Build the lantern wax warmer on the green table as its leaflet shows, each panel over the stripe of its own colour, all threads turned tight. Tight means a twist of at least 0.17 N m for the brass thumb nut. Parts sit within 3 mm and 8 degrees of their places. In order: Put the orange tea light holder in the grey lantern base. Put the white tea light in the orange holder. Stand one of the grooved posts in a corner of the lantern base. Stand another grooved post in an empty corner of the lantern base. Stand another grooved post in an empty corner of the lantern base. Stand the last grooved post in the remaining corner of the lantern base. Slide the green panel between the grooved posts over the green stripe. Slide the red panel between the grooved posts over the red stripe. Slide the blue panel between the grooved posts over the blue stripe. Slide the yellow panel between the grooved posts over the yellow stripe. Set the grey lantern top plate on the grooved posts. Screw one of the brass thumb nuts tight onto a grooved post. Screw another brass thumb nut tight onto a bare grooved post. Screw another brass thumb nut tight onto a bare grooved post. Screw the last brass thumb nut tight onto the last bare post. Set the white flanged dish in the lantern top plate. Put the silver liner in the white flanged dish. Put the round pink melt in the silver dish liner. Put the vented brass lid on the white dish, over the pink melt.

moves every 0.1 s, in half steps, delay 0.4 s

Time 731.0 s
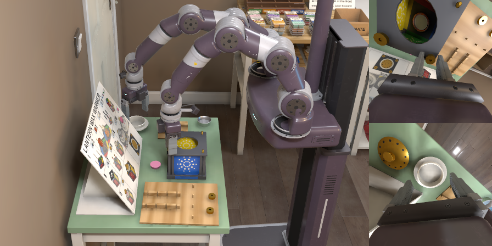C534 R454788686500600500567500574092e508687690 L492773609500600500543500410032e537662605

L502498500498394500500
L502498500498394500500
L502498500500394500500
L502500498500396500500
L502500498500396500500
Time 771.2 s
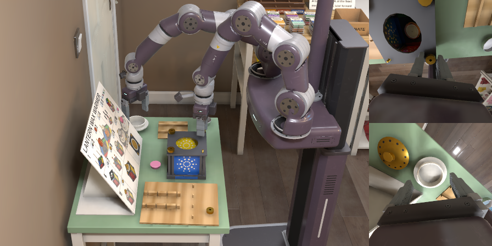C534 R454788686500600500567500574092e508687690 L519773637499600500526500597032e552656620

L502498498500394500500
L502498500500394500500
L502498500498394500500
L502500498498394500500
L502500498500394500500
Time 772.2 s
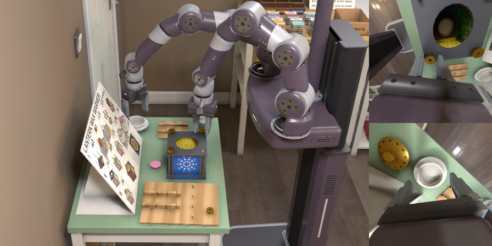C534 R454788687500600500567500574092e508687690 L519773637500600500403500524032e551656620

L502500500500394500500
L502500500500394500500
L502498500500394500500
L502498498500394500500
L502498498500394502500
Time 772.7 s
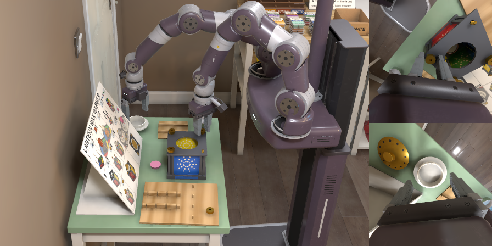C534 R454788686500600500567500574092e508687690 L519773637500600500433499426032e552656621

L502498498500394502500
L502498500500394500500
L502498500500394500500
L502500500500394502500
L502500500500394502500
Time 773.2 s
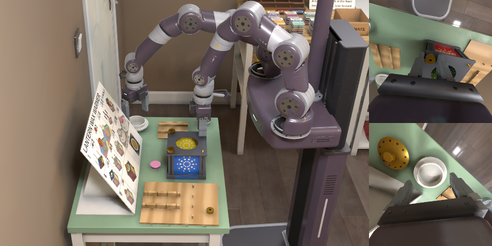C534 R454788686500600500567500574092e508687690 L519773637499600499525500403032e552656621

L502498498500396500500
L502498498500396500500
L502498500500394502500
L502498500500394502500
L502498500500418502500
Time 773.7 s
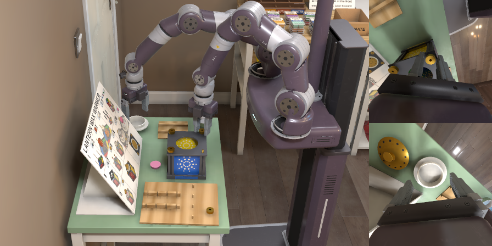C534 R454788686500600500567500574092e508687690 L519773637500600499594500467032e552656621

L502498498500460500500
L502498498500490500500
hold
L502500500500500500485
hold
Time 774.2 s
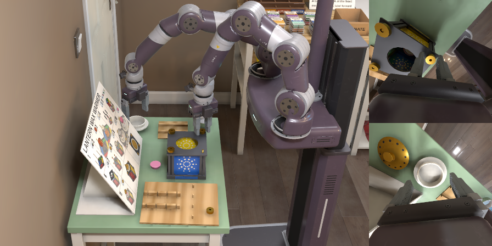C534 R454788686500600500567500574092e508687690 L519773637499600500587501549032e552656621

hold
hold
L502498498500524500500
L502498498500566500494
L502498498500596500500
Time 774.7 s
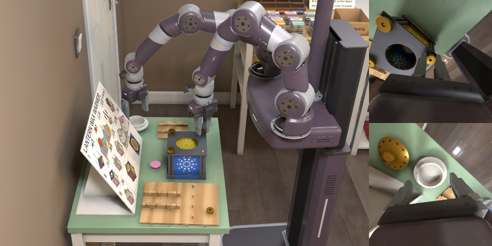C534 R454788686500600500567500574092e508687690 L519773637500600500586500551023e552656621

L502498498502604500500
L502498498502604500500
L502498498500606500500
L502498498500606500500
L502498498500606500500
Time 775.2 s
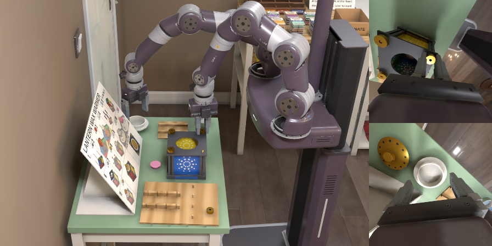C534 R454788687500600500567500574092e508687690 L519773637499600500600501502022e552656620

L502498498500606500500
L502498498500606500500
L500498498500606500500
L500498500500606500500
L500498500500606500500
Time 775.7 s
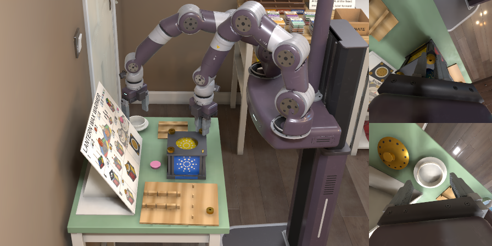C534 R454788687500600500567500574092e508687690 L519773637499600500557501418022e552656620

L500498500500606500500
L502498500500606500500
L502498500500606500500
L502498500500606500500
L502498500500606500500
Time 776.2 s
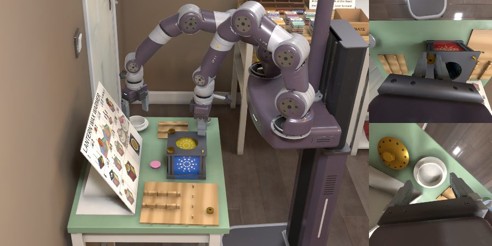C534 R454788686500600500567500574092e508687690 L519773637500600500463500407022e551656620

L502498500500604500500
L502498500500606500500
L502498500500606500500
L502498500500606500500
L502498500500606500500
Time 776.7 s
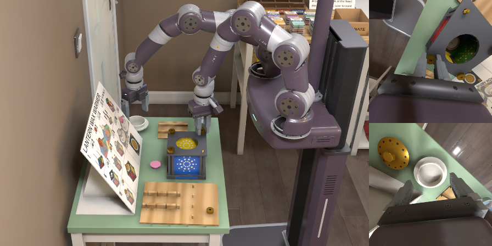C534 R454788686500600500567500574092e508687690 L519773637500600500402500479022e552656620

L502498500500606500500
L502498500500606500500
L502498500500606500500
L502498500500606500500
L502498500500604500500
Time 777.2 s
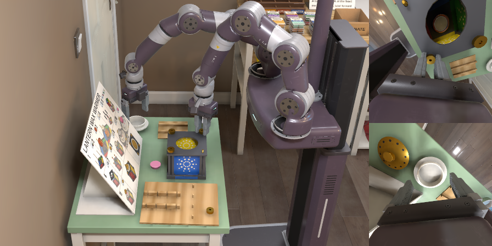C534 R454788686500600500567500574092e508687690 L519773637500600500428500570022e551656621

L502498500500582500500
L502498500500540500500
hold
L502498500500502500500
hold
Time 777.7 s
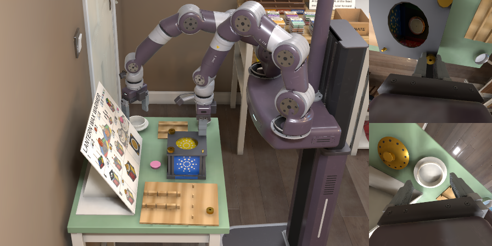C534 R454788686500600500567500574092e508687690 L519773637499600500516500599022e551656621

hold
L502498500500500500510
hold
hold
hold
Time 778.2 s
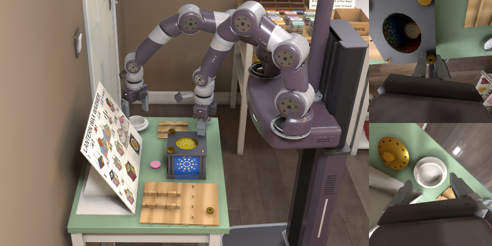C534 R454788686500600500567500574092e508687690 L519773637499600500526500597022e551656621

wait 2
L502500498500476500500
L502500498500434500500
L502498498500404500500
L502498498500396500500
L502498498500394500500
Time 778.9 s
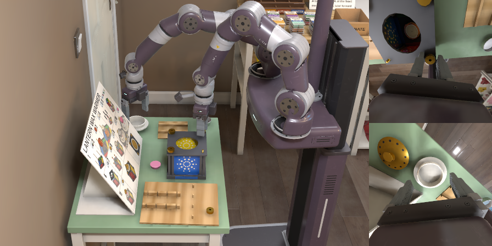C534 R454788687500600500567500574092e508687690 L519773637499600500520500598032e551656621

L502498500500394500500
L502498500500394500500
L502500500500394500500
L502500498500394500500
L502498498498394500500
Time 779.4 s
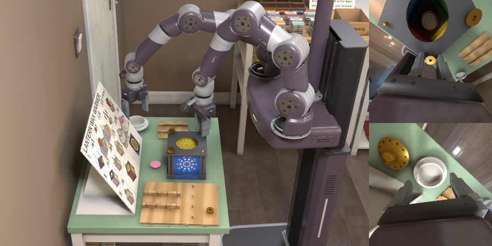C534 R454788686500600500567500574092e508687690 L519773637500600500433500574032e551656620

L502498500498394500500
L502498500500394500500
L502498500500394502500
L502498498500394502500
L504500498500394500500
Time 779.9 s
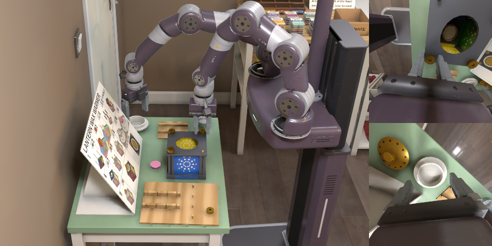C534 R454788686500600500567500574092e508687690 L519773637500600499401500485032e551656621

L502500498500394500500
L502498500500394500500
L502498500500396500500
L502498500500396502500
L502498500500394502500
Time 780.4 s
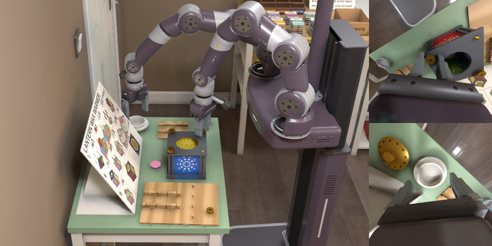C534 R454788686500600500567500574092e508687690 L519773637500600499458499409032e551656621

L502498500502394500500
L502498498502394500500
L502500498500394500500
L502500498500394500500
L502498500500396502500
